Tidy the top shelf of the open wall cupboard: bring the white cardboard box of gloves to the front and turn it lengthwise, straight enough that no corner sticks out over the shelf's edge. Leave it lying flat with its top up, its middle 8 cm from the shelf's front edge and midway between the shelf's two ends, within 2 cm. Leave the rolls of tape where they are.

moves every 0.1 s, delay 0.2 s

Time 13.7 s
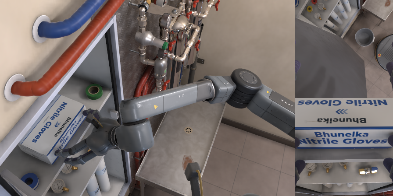C552 R445715374425557533540500591143t522419676i522581676m478581676r478420676e580699411 L511651292473590534596522518151t522588676i522412676m478412676r478588676e573650192

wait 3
R500500499
hold
hold
R500500500
hold
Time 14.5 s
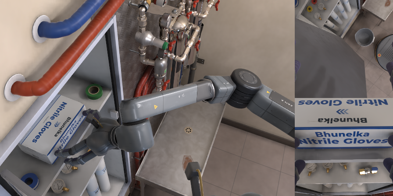C552 R444715374425557533540500592143t522419676i522581676m478581676r478420676e580699411 L511651292473590534596522518151t522588676i522412676m478412676r478588676e573650193

R506498498500500501500t500493500i500507500m500507500r500493500
R516494493500499501500e506502508
R526488489500499501500
R533483486501499502500
R536477484501498502500
R536474484501498502500
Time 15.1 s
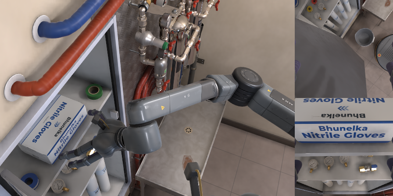C552 R452711371423555533539500592151t522412676i522588676m478588676r478413676e584698416 L511651292473590534596522518151t522588676i522412676m478412676r478588676e573651192

R533470485
R531468486501499501500
R526469488501499501500
R521474491500499501500
R514482494
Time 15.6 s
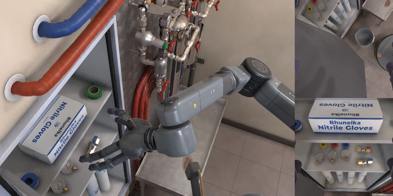C552 R471696363420551531536500593151t522412676i522588676m478588676r478412676e590692420 L511651292473590534596522518151t522588676i522412676m478412676r478588676e573650192

R505492498
hold
R499500500
hold
hold
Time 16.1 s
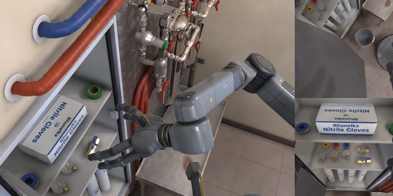C552 R475690361419551530535500594151t522412676i522588676m478588676r478412676e590690420 L511651292473590534596522518151t522588676i522412676m478412676r478588676e573650193

hold
hold
hold
hold
hold
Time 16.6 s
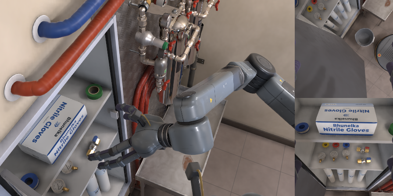C552 R475690360420551530535500593151t522412676i522588676m478588676r478412676e590690420 L511651292473590534596522518151t522588676i522412676m478412676r478588676e573650193

hold
hold
hold
hold
hold
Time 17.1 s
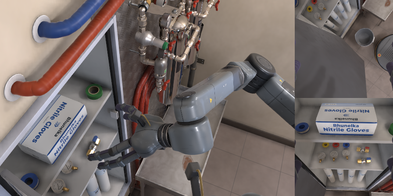C552 R475690360420551530535500593151t522412676i522588676m478588676r478412676e590690420 L511651292473590534596522518151t522588676i522412676m478412676r478588676e573650193

hold
hold
hold
hold
hold
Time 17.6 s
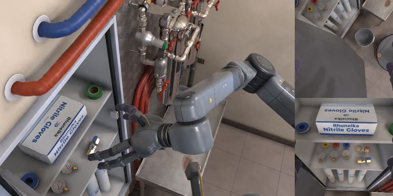C552 R475690360420551530535500593151t522412676i522588676m478588676r478412676e590690420 L511651292473590534596522518151t522588676i522412676m478412676r478588676e573650193

done
